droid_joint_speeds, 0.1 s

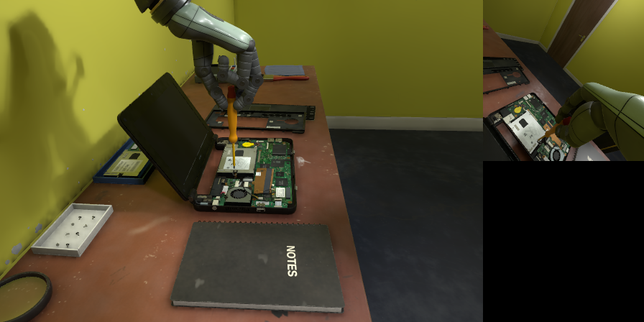R joints -77 42 35 -19 -111 150, 273 480 164, 1 -5 -100, 28 -96 5, 4, tips 20 45 148, 31 66 150, 8 69 150, -14 52 67. Torso joints 818. Camera -289 379 359, 86 13 -49, 13 -99 -4

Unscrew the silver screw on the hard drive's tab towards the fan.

[0.00, 0.00, 0.00, 0.00, 0.00, 0.00, 1.00, 0.000, 0.000, 0.000, 0.000, 0.000, 0.000, -0.002, -0.010, -0.010, 0.000, 0.000, 0.000, 0.000]
